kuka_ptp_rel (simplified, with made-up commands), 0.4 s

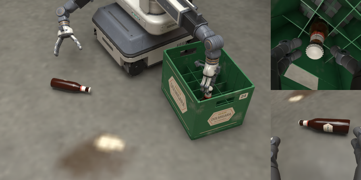R joints 7 60 58 70 -66 -9, 531 -18 163, 29 83 -47, 88 -43 -21, 126, tips 0 -75 146, 12 74 147, -12 74 147. L joints 87 86 82 3 -78 -65, 90 707 247, 6 15 -99, -92 -38 -11, 51, tips 0 35 145, 12 -32 147, -12 -33 146. Torso joints 11. Camera 987 1528 1436, -35 -60 -72, -86 52 -1

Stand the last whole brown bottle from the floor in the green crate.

L: PTP_REL {A1 -2.97, A2 7.43, A3 -24.2, A4 -0.76, A5 -3.75, A6 7.72}
L: GRIP(50.1)
L: SET_thumb({thumb_x 0.0, thumb_y -1.0, thumb_z -0.3})
